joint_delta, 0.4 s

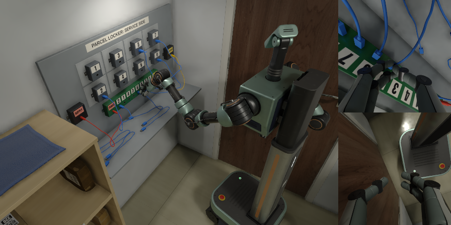R joints -50 5 136 2 -101 -77, 97 -259 664, -25 -4 -97, 14 99 -7, 27, tips 0 -23 145, 12 22 147, -12 21 146. L joints 47 -1 83 -12 -87 -43, 741 276 994, 68 20 -70, -62 68 -40, 0, tips 0 4 143, 12 -10 147, -12 4 144. Torso joints 620. Base. Camera -344 1012 1849, 59 -52 -62, -69 -72 -5

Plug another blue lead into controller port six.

R499500501500500500499t500500500i500500500m500500500 L493499523498487496500t500511501i500495498m500482502 B501500500
